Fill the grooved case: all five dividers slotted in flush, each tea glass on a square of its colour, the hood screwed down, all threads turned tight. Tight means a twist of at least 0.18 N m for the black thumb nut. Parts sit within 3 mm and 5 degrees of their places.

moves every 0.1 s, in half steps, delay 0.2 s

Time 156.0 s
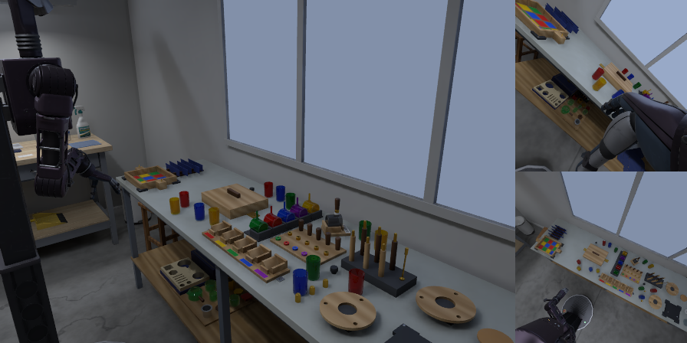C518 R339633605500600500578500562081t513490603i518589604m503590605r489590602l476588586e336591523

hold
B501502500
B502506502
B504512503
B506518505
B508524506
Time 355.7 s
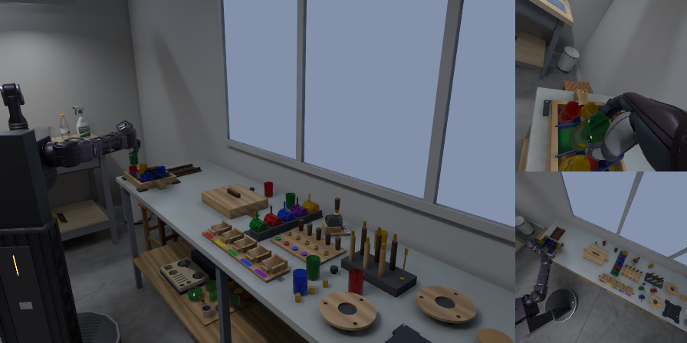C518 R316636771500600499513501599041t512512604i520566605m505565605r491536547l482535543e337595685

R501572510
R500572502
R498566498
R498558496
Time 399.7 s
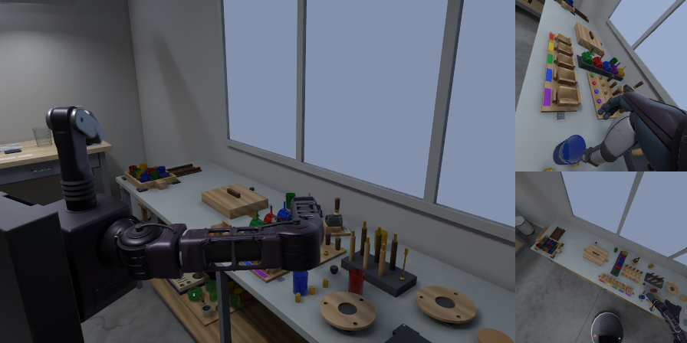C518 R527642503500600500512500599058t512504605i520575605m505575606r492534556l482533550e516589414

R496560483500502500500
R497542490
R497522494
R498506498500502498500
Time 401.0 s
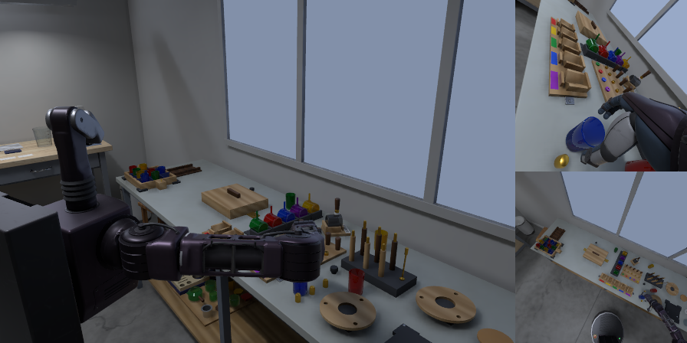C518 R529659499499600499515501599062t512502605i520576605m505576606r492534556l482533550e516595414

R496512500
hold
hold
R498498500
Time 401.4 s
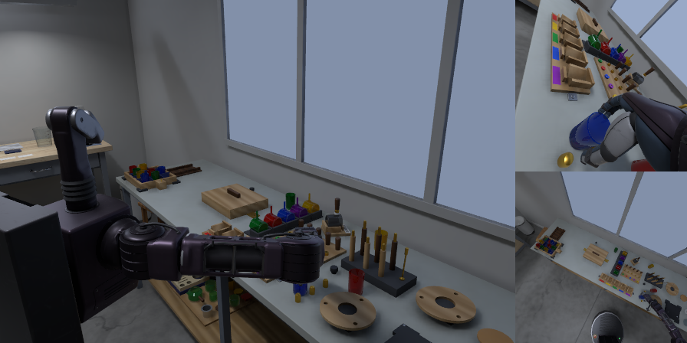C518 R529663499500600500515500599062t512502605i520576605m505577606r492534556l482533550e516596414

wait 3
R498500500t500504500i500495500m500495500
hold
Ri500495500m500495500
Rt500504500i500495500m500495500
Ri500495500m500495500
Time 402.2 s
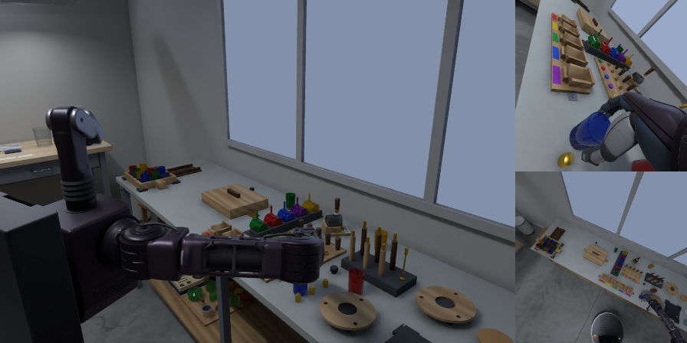C518 R529663499500600500515500599054t513505605i520572605m505572606r492534556l482533550e516596414

Rt500503500i500495500m500495500
Rt500503500i500495500m500495500
Rt500503500i500495500m500494500
Rt500504500i500495500m500494500
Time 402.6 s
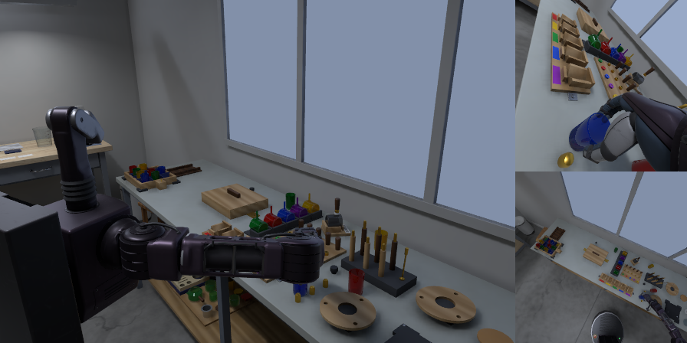C518 R529663499500600500515500599045t513509605i520566605m505566606r492534556l482533550e516596414

Rt500500499i500499500m500499500
Rt500507500i500498500m500498499r500500499
Rt501513499i499495499m500496498r500500497l500500498
Rt501517498i499493499m500493498
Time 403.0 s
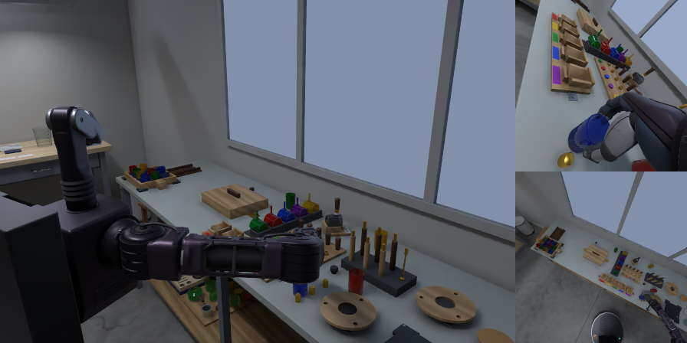C518 R529663499500600500515500599043t513508604i520564606m505564606r492534555l482533550e516596414

Rt501515498m500493498l501500498
Rt501516498i499491499m500491498r500500498l501501498
Rr500500498
Rr500500498l500500498
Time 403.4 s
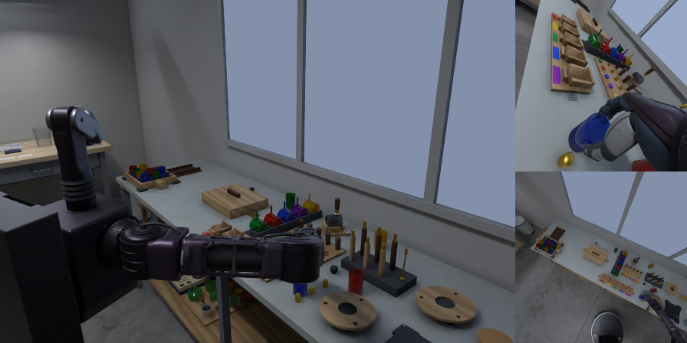C518 R529663499500600500515500599040t513511605i520564606m505563605r492534552l483534547e516596414

R498492500r500500498l500500498
R498478500
R498454504r500500498l500500498
R497432508500502500500e501472494
R500416514500506500500
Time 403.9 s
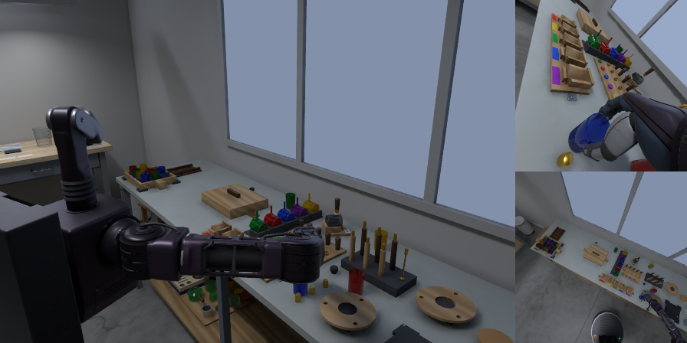C518 R529660499500600500515500599040t513510605i520564606m505563605r492534550l482534545e516595413

R503412527500512500500t500517497r500501499l500501499
R505416543500518500500
R508428557500526500500
R510442570500530500500e495466566
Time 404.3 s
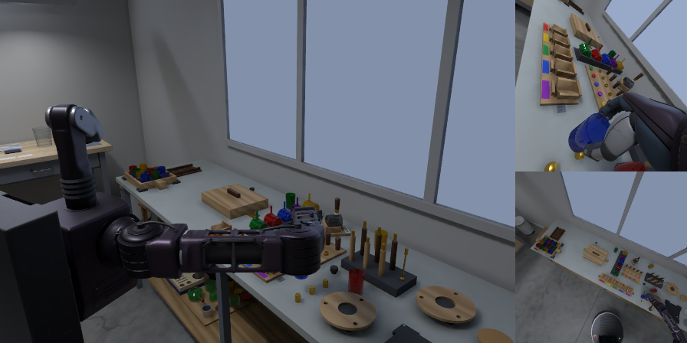C518 R530644503500600500521500598040t513511605i520564606m505563605r492534548l482534543e516589416

R512456576500534498500r499501499e491470579
R513466578500534498500
R513472578500536498500
R513476576500536498500
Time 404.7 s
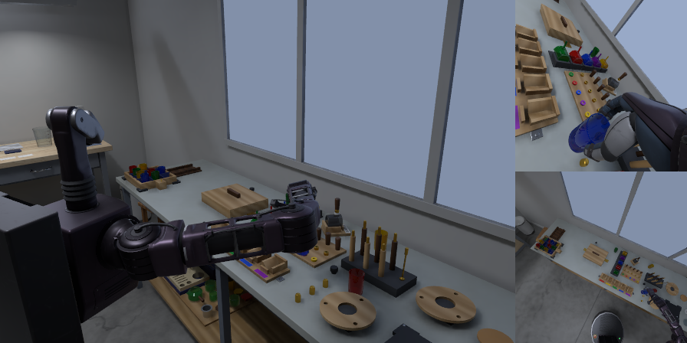C518 R532633517500600500541501591040t512511604i520564606m505563606r492535548l482535543e515583432

R512476576500534498500
R509480565500528498500
R507486545500520498500
R503492525500512498500
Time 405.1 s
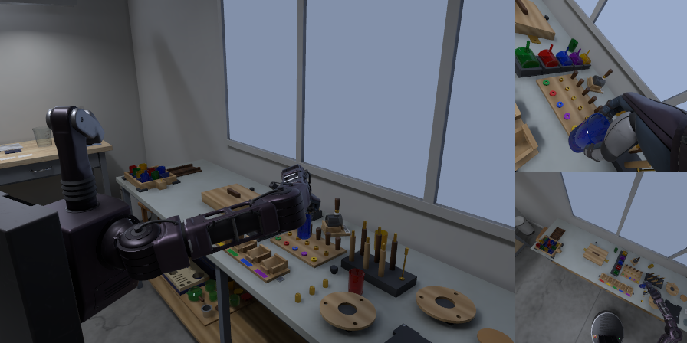C518 R535628533500600500562501578040t512511604i520564606m505563606r491535547l482535543e509581450

hold
hold
R498498498502500500500
hold
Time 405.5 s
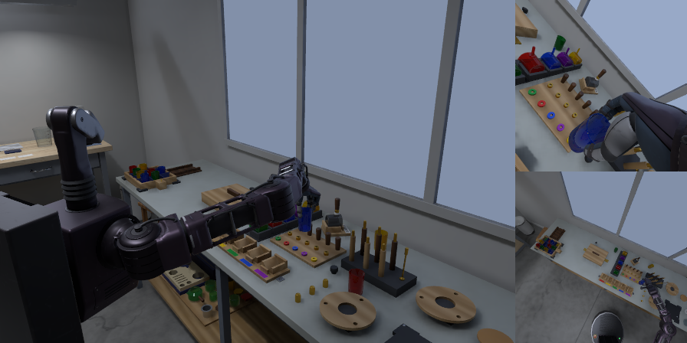C518 R536627538500600499568500574040t512511604i520564606m505563606r491535547l482535543e507581454

hold
hold
hold
B503503502
B507507504
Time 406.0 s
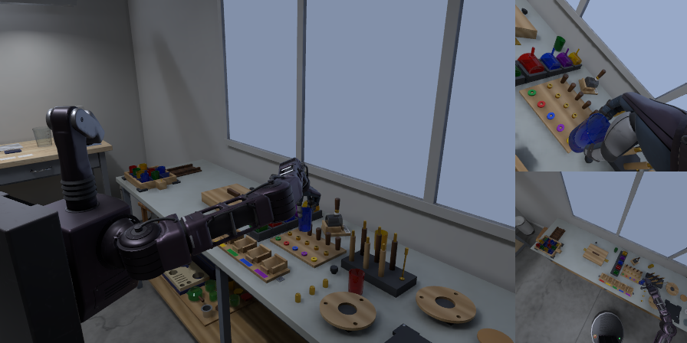C518 R537627538500600500568500574040t512511604i520564606m505563606r491535547l482535543e507582454

R496500504 B510512506
B514516508
B517519509
B520522511
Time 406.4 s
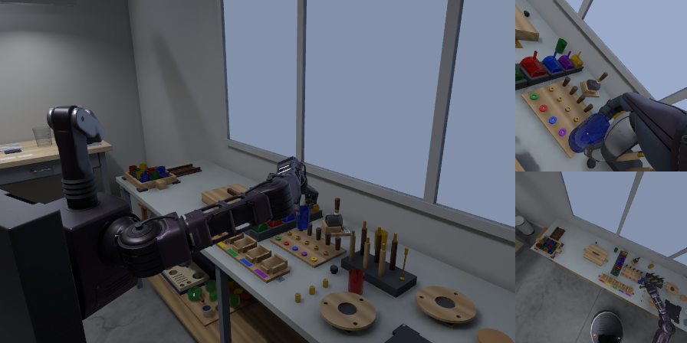C518 R534627544500600500567500575040t512511604i520564606m505563606r491535547l482535543e504582462

B523526513
B527530516
B530533517
B532536519
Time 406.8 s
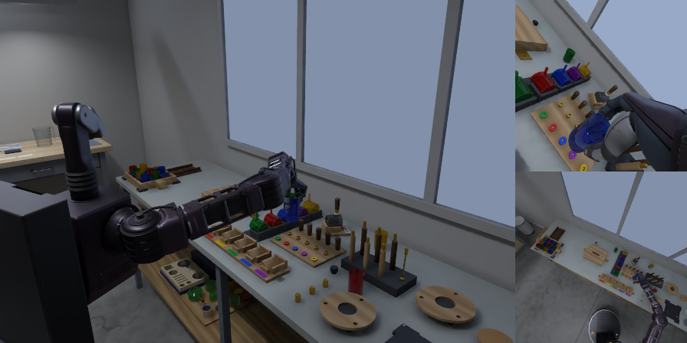C518 R525627562500600500564500577040t512511604i520564606m505563606r491535547l482535543e498582481

B535539520
B537542521
B539545523
B541547524
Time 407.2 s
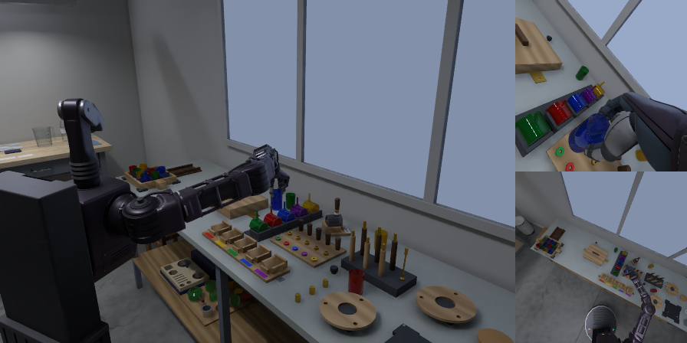C518 R510627591500600500559500581040t512511604i520564606m505563606r491535547l482535543e488582509

B542548525
B544550525
B545551526
B547554527
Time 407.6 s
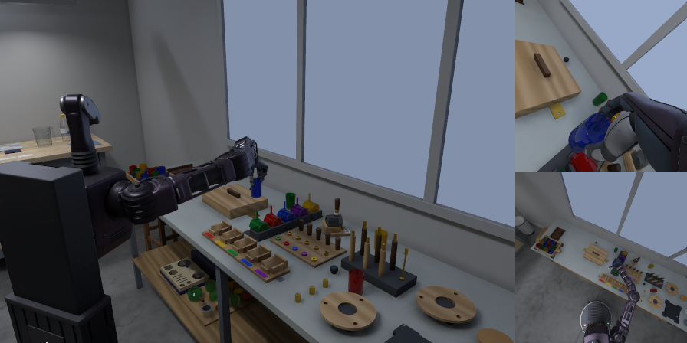C518 R489627626500600500553500585040t512511604i520564606m505563606r491535547l482535543e473582542

B548555528
B548555528
B548555529
B549556529
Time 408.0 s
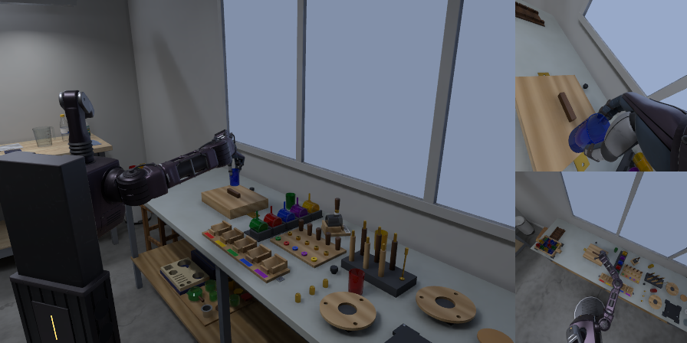C518 R462627663500600500546500589040t512511604i520564606m505563606r491535547l482535543e453582578

B548555528
B548555528
B548554528
B547553527
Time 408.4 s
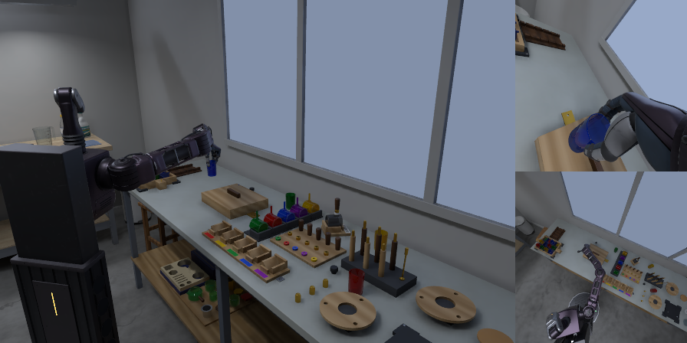C518 R431627699500600500538500593040t512511604i520564606m505563606r491535547l482535543e429582614

B546553526
B544550525
B542548525
B541547524
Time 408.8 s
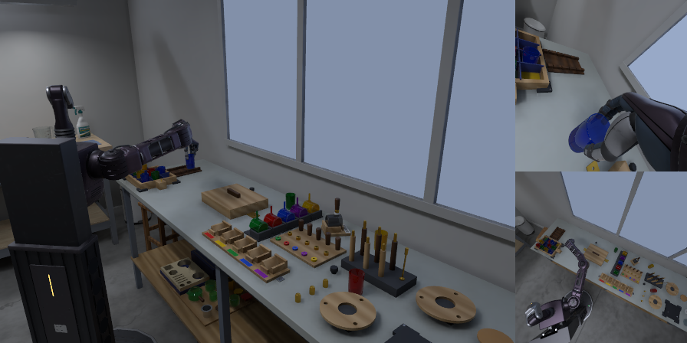C518 R399627730500600500530500595040t512511604i520564606m505563606r491535547l482535543e405582645

B538544522
B537542521
B535539520
B532536519
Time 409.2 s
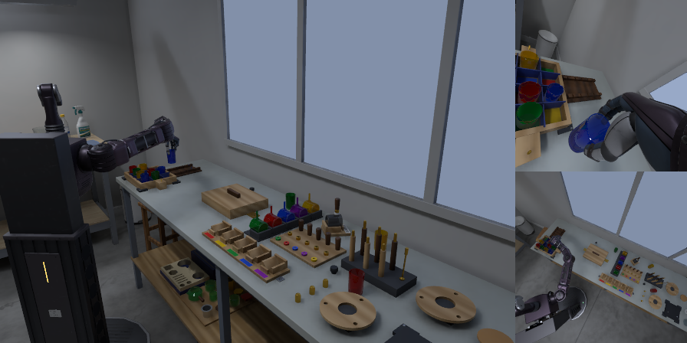C518 R369627755500600500523500597040t512511604i520564606m505563606r491535547l482535543e381582670

B529533517
B526529515
B523526513
B520522512
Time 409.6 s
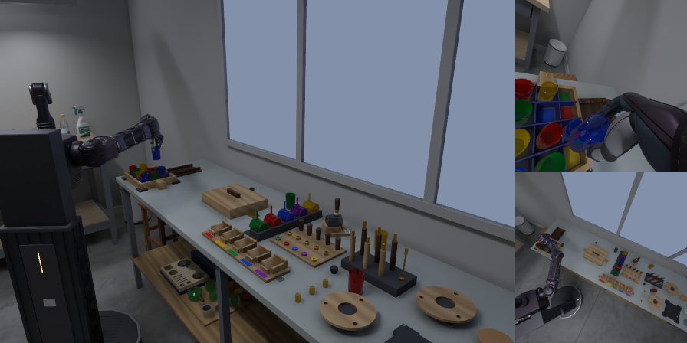C518 R344627773500600500518500598040t512511604i520564606m505563606r491535547l482535543e363582688

B517519510
B514515508
B511511506
B507508504
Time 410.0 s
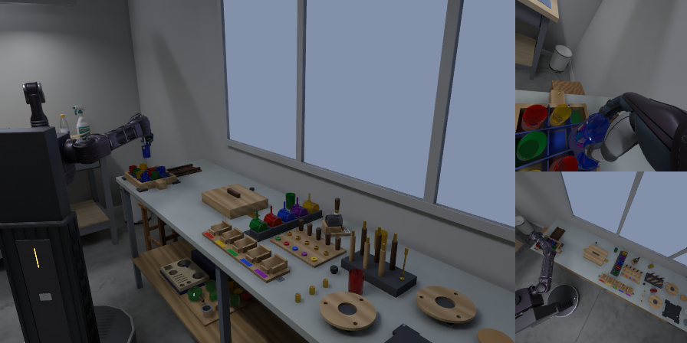C518 R329627783500600500514500599040t512511604i520564606m505563606r491535547l482535543e351582697

hold
hold
hold
hold
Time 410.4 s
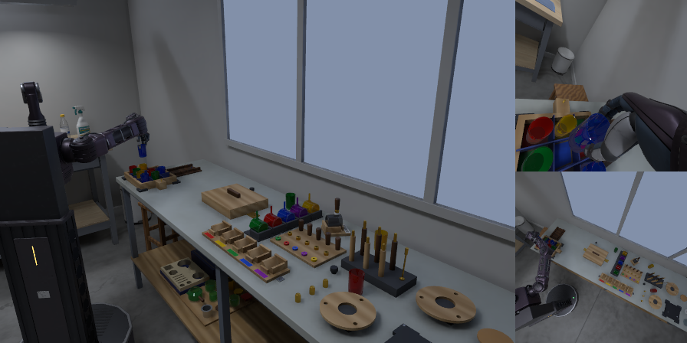C518 R324627786500600500513500599040t512511604i520564606m505563606r491535547l482535543e348582700

hold
hold
hold
hold
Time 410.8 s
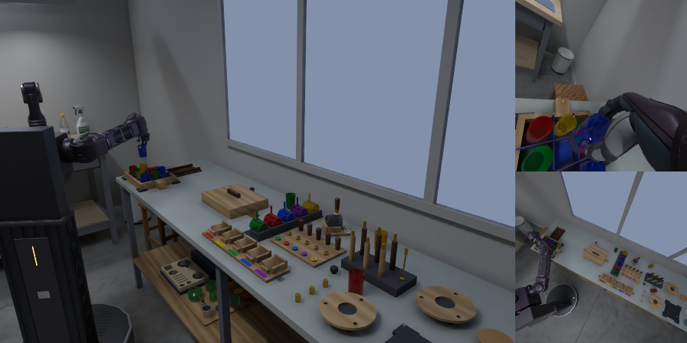C518 R325627786500600500513500599040t512511604i520564606m505563606r491535547l482535543e348582700

hold
hold
Rt501516498i500491498m500492498r500501499
hold
hold
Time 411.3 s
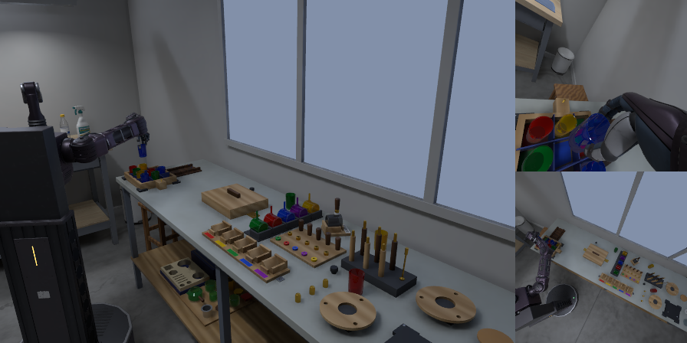C518 R325627786500600500514500599040t512511604i520564606m505563606r491535547l482535543e348582700

R502512496
R509530495
R515552494502500502500
R519566492
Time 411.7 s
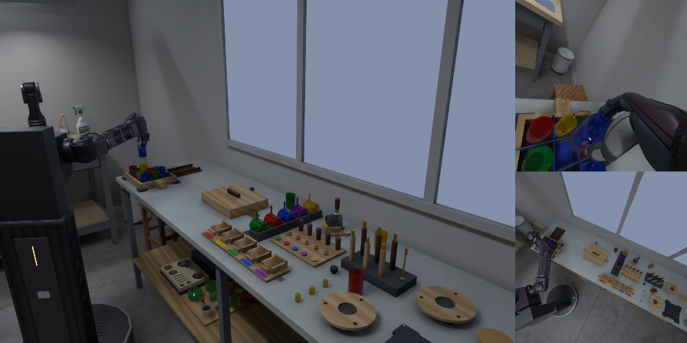C518 R325629785500600500514500599040t512510605i521563605m505563606r491536547l482535543e349583700

R515572494502500502500
R509572495
R502572496
R500570498e494532501
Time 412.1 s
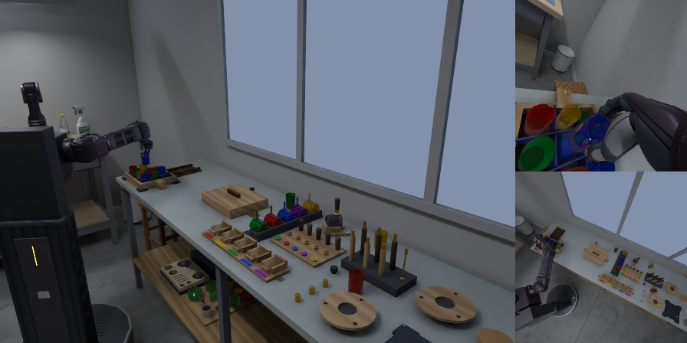C518 R329643785498600501513499599040t512510605i521563605m505563606r491536547l482535543e352591699

R498562498t502517498e489528507
R498552498500500500500e489524505
R498536498
R498522496
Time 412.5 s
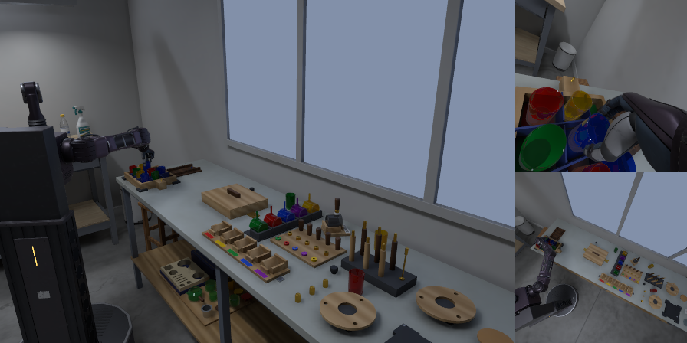C518 R329657785498600501513499599040t513510605i521563605m505563606r491536547l482535543e350597700

R498508498
R498502498
hold
hold
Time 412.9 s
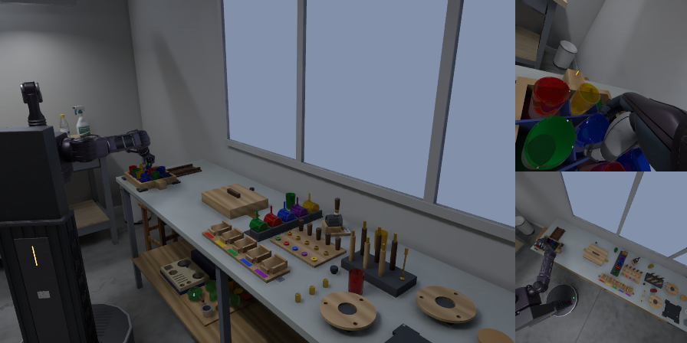C518 R329661785498600501514499599040t513510605i521563605m505562606r491536547l482535543e349598700

R498500498t501513499i499493499m500495499
Rt500504500i500498500m500498500
Rt500499500i500501500m500501500
Rt500497500i500503500m500503500
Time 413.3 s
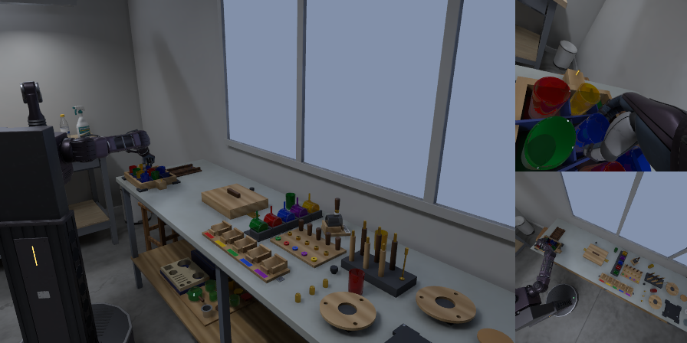C518 R329661785498600501514499599040t513510605i521563605m505562606r491536547l482535543e349598700

Rt500495500i500505500m500505500
R498500498t500491500i499511500m500513500r500499503l500500502
Rt499496500i499509500m500510500l500499503
Rt499499500i499505500r500498506l500498505
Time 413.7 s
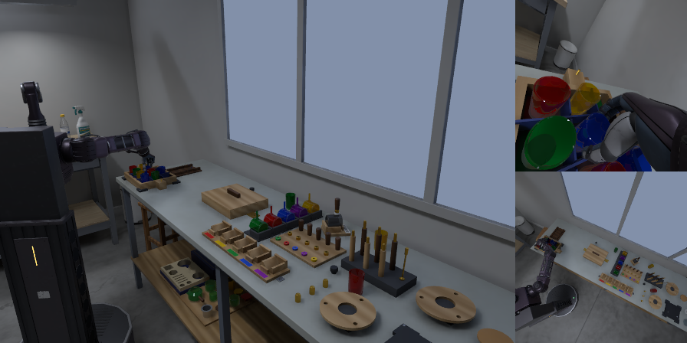C518 R329661785498600501514499599049t513506605i521568606m505567606r491536547l482535543e349599700

Rr500500504l500499503
Rm500500499r500500503l500500503
Rt500501500r500500502
R498490498
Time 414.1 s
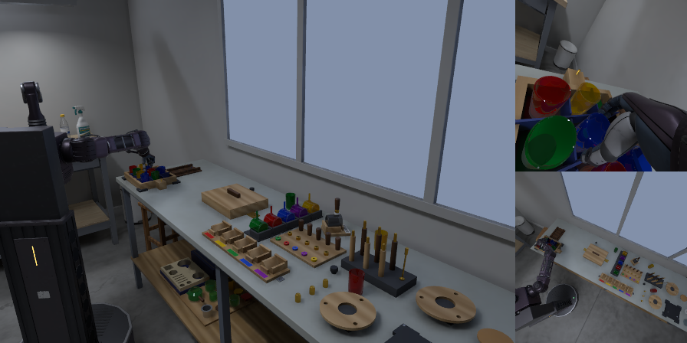C518 R329661785498600501514499599059t512503605i520575606m505575605r491535553l481533548e349599700

R498474498r500500502l501500501
R509456495r500500501
R525442489500502500500
R552442482500506500500r500499501
R579452475500508500500l500499501
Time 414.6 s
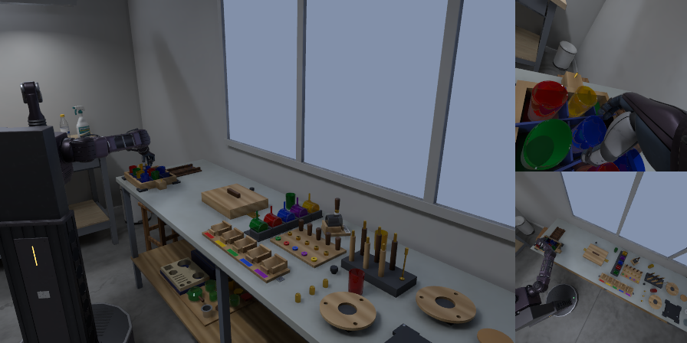C518 R329657784498600501513499599059t513504605i520575606m505575605r492534555l482533549e351596699

R598464469500508500500
R605466466500508500500e553480458
R603468465498508498500
R602466467498508498500
